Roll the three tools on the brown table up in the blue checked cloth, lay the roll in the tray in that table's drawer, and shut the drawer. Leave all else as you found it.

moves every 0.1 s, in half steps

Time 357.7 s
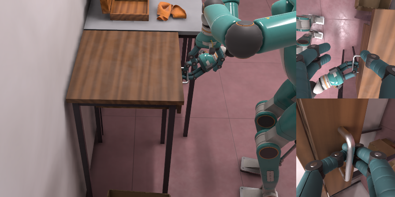C543 R540754558413544480543590510000t500500641i512502643m488502644e597683629 L554709516501600500400501503054t500536646i512465646m488465646e561633444

R480498504
Rt500515491i500487494m500487493
Rt500509494i500492497m500492496
R481498506t500503498i500496500m500497499
Rt500497501i500501502m500501501
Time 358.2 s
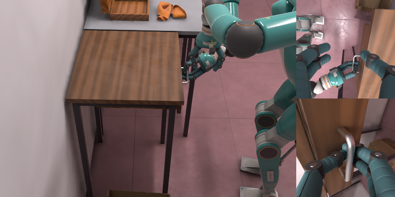C543 R540754558413545480544589509000t500499642i512502643m488503645e596683629 L555709516501600500400501503054t500536646i512465646m488465646e561633444

R483498505t500495501i500504503m500504501
R490500503t500490502i500509504m500508502
R498500501t500481503i500518504m500517502
Rt500476502i500523503m500520501
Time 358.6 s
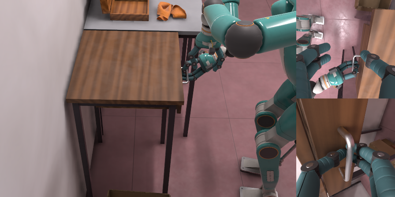C543 R540754558413545480543590510004t500492642i512513647m488513647e597683629 L554709516501600500400501503054t500536646i512465646m488465646e561633444

Rt500476503i500519501m500517500
R494496500t500477503i500511500
Rt500479504i500504500
Rt500479505m500501500
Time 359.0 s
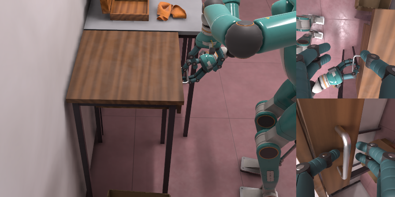C543 R541754558413545480544589510029t500481642i512526647m488526647e597684629 L554709516501600500400501503054t500536646i512465646m488465646e561633444

Rt500480505
Rt500479506
R490492501t500478506i500499500
R504482505m500499500
